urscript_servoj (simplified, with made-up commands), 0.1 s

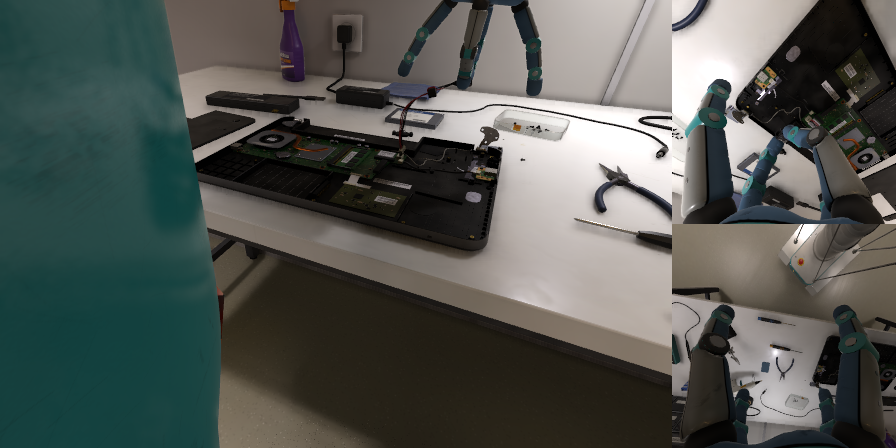R joints 118 27 -74 78 115 -97 -12, 418 22 316, 0 0 -100, 0 100 0, 126, tips 0 -73 123, 72 0 123, 0 72 123, -72 0 123. L joints 61 70 -48 98 -95 99 -106, 474 378 122, -2 4 -100, -82 -57 -1, 4, tips 0 8 123, 75 0 122, 0 -9 123, -75 0 122. Torso joints 364. Camera 122 77 211, 41 71 -57, 87 -50 0
right: servoj([2.0546, 0.4637, -1.2894, 1.3535, 2.0086, -1.6877, -0.2077])
right: rq_move(0)
right: set_thumb([0.000, -0.073, 0.123])
right: set_index([0.072, 0.000, 0.123])
right: set_middle([0.000, 0.072, 0.123])
right: set_ring([-0.072, 0.000, 0.123])
left: servoj([1.0606, 1.2196, -0.8452, 1.7159, -1.6548, 1.7209, -1.8431])
left: rq_move(248)
left: set_thumb([0.000, 0.008, 0.123])
left: set_index([0.075, 0.000, 0.122])
left: set_middle([0.000, -0.009, 0.123])
left: set_ring([-0.075, 0.000, 0.122])
set_torso([0.364])

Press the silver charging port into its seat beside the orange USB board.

left: servoj([1.0557, 1.2160, -0.8482, 1.7151, -1.6602, 1.7147, -1.8436])
left: rq_move(255)
left: set_thumb([0.000, -0.003, 0.117])
left: set_middle([0.000, 0.006, 0.115])
